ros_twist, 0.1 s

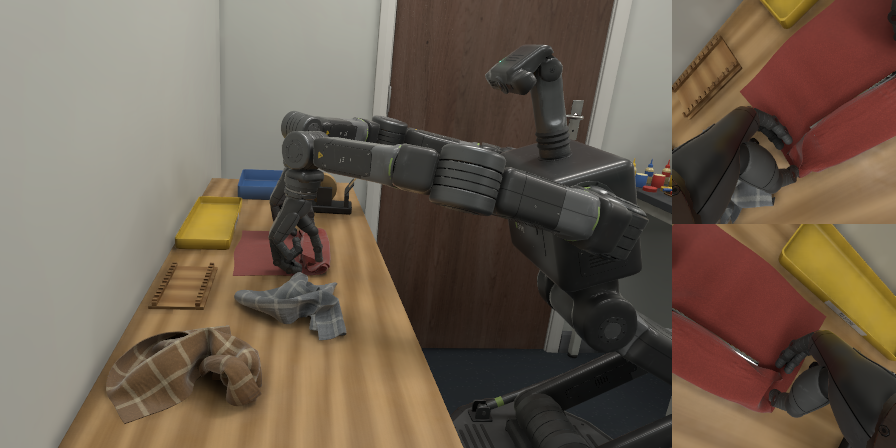R 631 -108 827, -50 1 -87, 87 -2 -50, 30, tips 15 24 124, 24 69 126, 6 69 125, -10 41 66, -21 39 60. L 624 105 826, -50 1 -86, -86 3 50, 30, tips 15 -24 124, 24 -69 125, 6 -69 125, -10 -41 65, -21 -40 59. Base. Camera 668 1080 1231, -9 -94 -32, -100 8 6

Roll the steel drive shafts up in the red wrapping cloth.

right_twist: {linear: {x: 0.000, y: 0.000, z: 0.000}, angular: {x: 0.00, y: 0.00, z: 0.00}}
right_gripper: {position: 0.030}
right_thumb: {thumb_x: 0.000, thumb_y: 0.000, thumb_z: 0.000}
right_index: {index_x: 0.000, index_y: 0.000, index_z: 0.000}
right_middle: {middle_x: 0.000, middle_y: 0.000, middle_z: 0.000}
right_ring: {ring_x: 0.000, ring_y: 0.000, ring_z: 0.000}
right_little: {little_x: 0.000, little_y: 0.000, little_z: 0.000}
left_twist: {linear: {x: 0.000, y: 0.000, z: 0.000}, angular: {x: 0.00, y: 0.00, z: 0.00}}
left_gripper: {position: 0.030}
left_thumb: {thumb_x: 0.000, thumb_y: 0.000, thumb_z: 0.000}
left_index: {index_x: 0.000, index_y: 0.000, index_z: 0.000}
left_middle: {middle_x: 0.000, middle_y: 0.000, middle_z: 0.000}
left_ring: {ring_x: 0.000, ring_y: 0.010, ring_z: 0.007}
left_little: {little_x: -0.004, little_y: 0.011, little_z: 0.005}
cmd_vel: {linear: {x: 0.000, y: 0.000}, angular: {z: 0.00}}
